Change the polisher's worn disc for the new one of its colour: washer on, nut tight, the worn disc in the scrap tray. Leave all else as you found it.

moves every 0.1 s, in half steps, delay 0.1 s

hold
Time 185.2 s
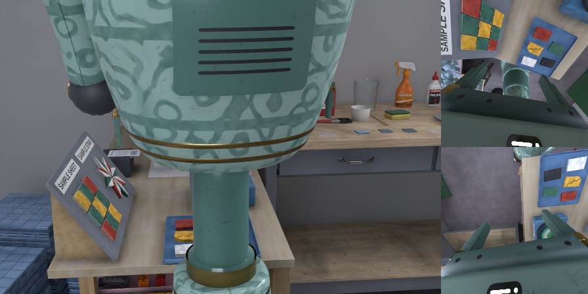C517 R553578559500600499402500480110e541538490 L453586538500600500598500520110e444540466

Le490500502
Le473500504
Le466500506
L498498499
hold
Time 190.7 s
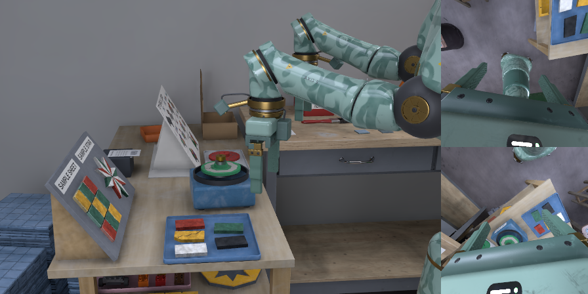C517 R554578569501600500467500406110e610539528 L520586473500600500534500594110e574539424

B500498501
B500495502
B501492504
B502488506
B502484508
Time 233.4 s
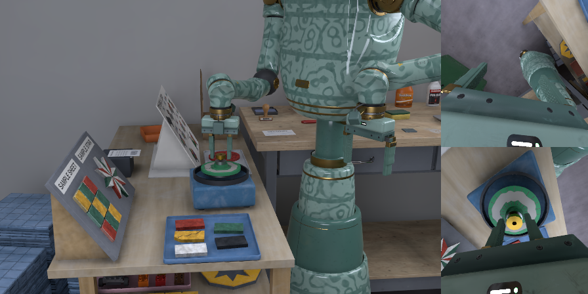C517 R500623617500600501599500484030e538573677 L588604539499600500442499581110e659531541

hold
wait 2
R500500500500474500500
R500498500500446500500e473498517
R500498500502424501500
R500498500502410501500e474498515
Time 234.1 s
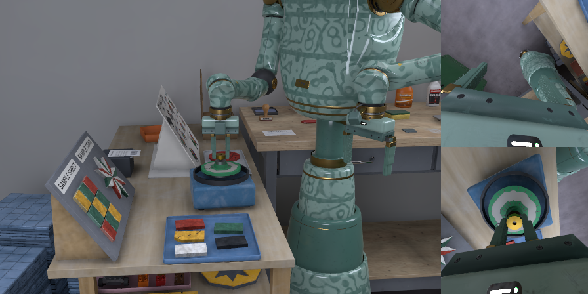C517 R500623617500600501599500511030e533572680 L588604539499600500442500581110e659531541

R500498500502404501500e489500507
R500498500500402503500e495500503
R500498500500402503500e499500502
R500498500500402503500e503500500
R500498500500404503500e499500502
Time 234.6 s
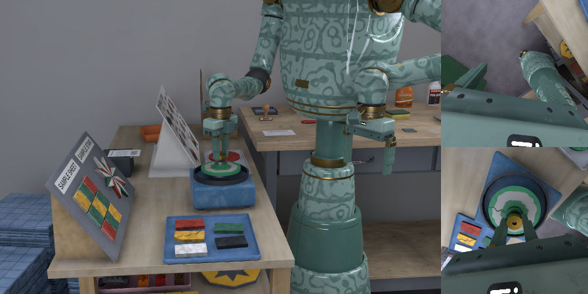C517 R500623617500600500551500586030e531572681 L588604539499600500442500581110e659531541

R500498500500404503500e499500502
R499498502502402501500e503502500
R499498502502402501500e504502498
R499498502500404503500e503502500
R499498502500404503500e499500502
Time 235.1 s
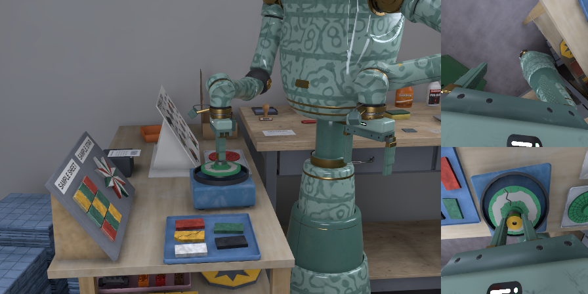C517 R500623617500600500461500592030e532573681 L588604539499600500442499581110e659531541

R499498502500404503500e497500503
R499498502500402503500e499500502
R499498502500402503500e503500500
R499498502500402503500e503500500
R499498502500402503500e503502500
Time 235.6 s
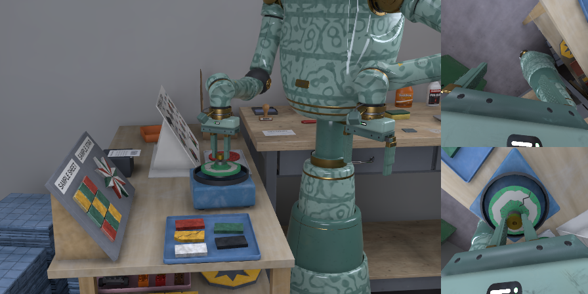C517 R500623617501600500403501524030e531572681 L588604539499600500442499581110e659531541

R499498502500402503500e500502503
R499498502500404503500e499500502
R499498502500406500500e500498500
R499500502500424500500e500500500
R499500502502444501500e500500500
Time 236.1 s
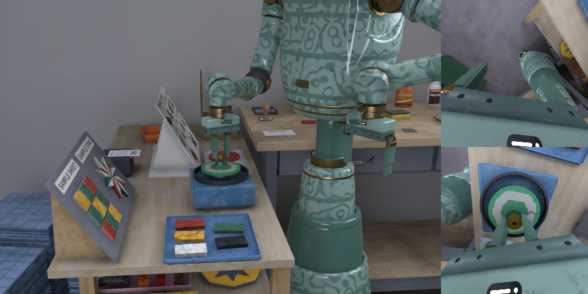C517 R500622617501600499417500444030e532573682 L588604539499600500442499581110e659531541

R499500502502470501500
hold
hold
R499498502500500500500
R499494502
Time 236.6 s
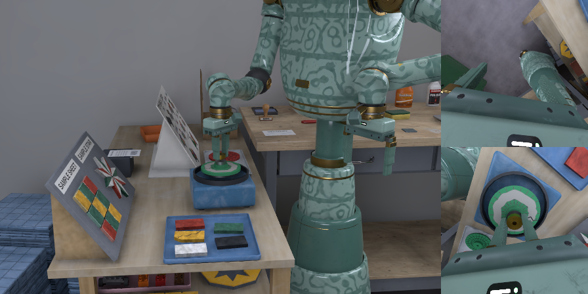C517 R500622617501600500435500424030e531573682 L588604539499600500442499581110e659531541

R499490502
R499488502
R499488502
R499492502
R502496501
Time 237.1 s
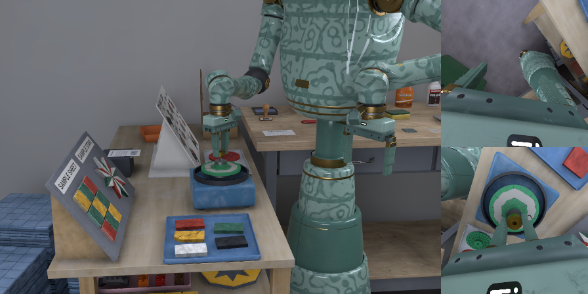C517 R499620617500600500435500424030e530572682 L588604539499600500442499581110e659531541

hold
hold
hold
hold
R506482508500506500500
R513466519500514500500
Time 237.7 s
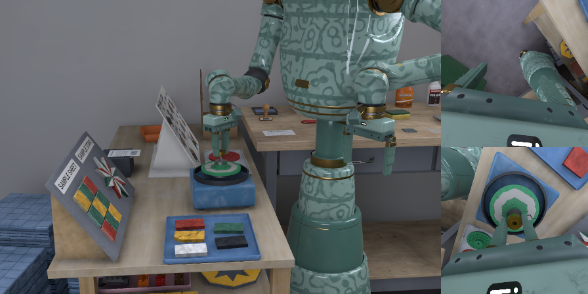C517 R500618618500600500433500426030e530572683 L588604539499600500442499581110e659531541

R525470542500522500500
R540482562500528500500
R551496576500532500500
R556504586501532498500
R557508588501530498500
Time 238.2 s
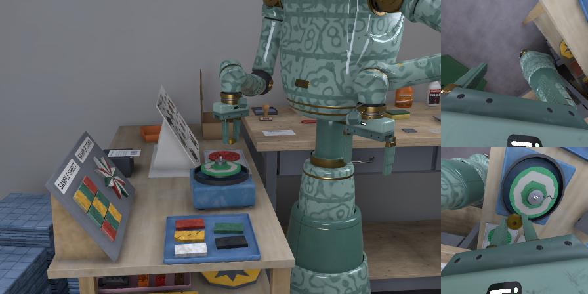C517 R511614635500600499416499446030e538577700 L588604539499600500442499581110e659531541

R557510588501530498500
R552524582501532498500
R547544572503530500500
R533570551502518501500
R520592529
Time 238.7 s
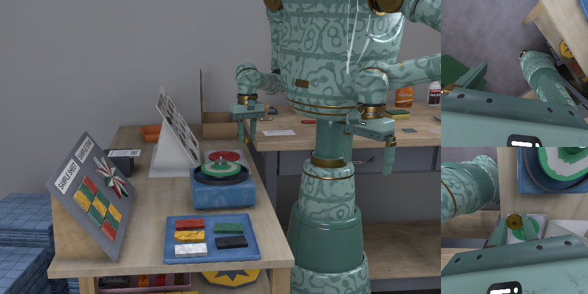C517 R524624655500600499405500468030e562576716 L588604540499600500442499581110e659531541

R508600512500502500500
R502600504
R500588500
R500570500
R500548500
